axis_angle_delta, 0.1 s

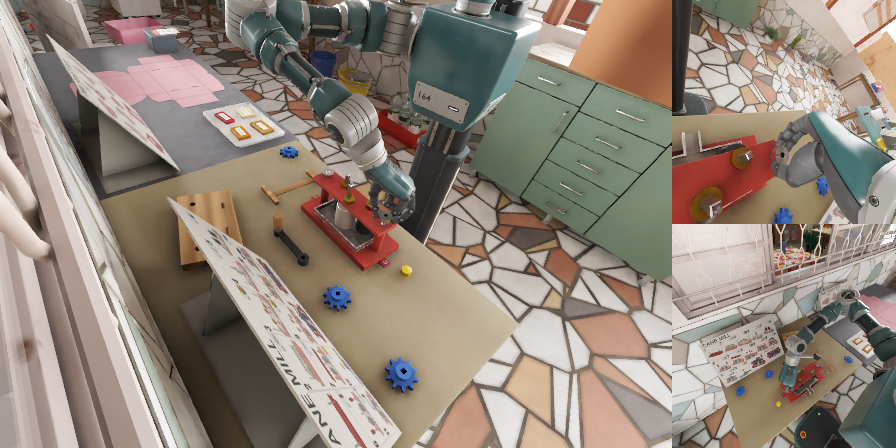R 342 79 132, 9 6 -99, -58 82 0, 20, tips 16 27 124, 24 62 126, 6 64 125, -10 43 56, -22 42 51. Base. Camera 821 296 592, -58 -41 -71, -67 74 11

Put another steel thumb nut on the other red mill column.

position: 0.1 0.1 -0.2; rotation: 0.73 -0.63 -0.27 0.2; gripper: 0.5; thumb: 0.1 1.9 -0.6; index: -0.1 -0.9 -0.3; middle: 0.0 -0.8 -0.4; ring: 0.0 0.0 0.0; little: 0.1 0.0 0.0
base: 0.0 0.0 0.0
